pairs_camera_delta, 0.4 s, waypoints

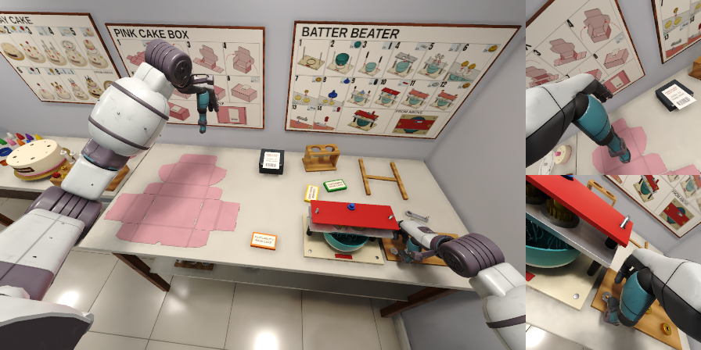R 479 253 721, 1 68 73, 11 -73 68, 21, tips 24 30 133, 25 87 135, 8 54 93. L -199 -212 748, 0 68 73, -12 72 -68, 119, tips 21 13 152, 30 -130 154, 6 -130 154. Base. Camera 749, 0 -68 -73

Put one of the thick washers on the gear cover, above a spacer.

R: position x=+1 y=+21 z=+21 rotation rx=+0.1 ry=+0.0 rz=+0.0 grip=+1 thumb thumb_x=+0 thumb_y=-1 thumb_z=+0 index index_x=+0 index_y=+0 index_z=+0 middle middle_x=+0 middle_y=+0 middle_z=+0 | L: position x=+0 y=+0 z=+0 | base forward=+0 left=+0 turn_left=+0.0
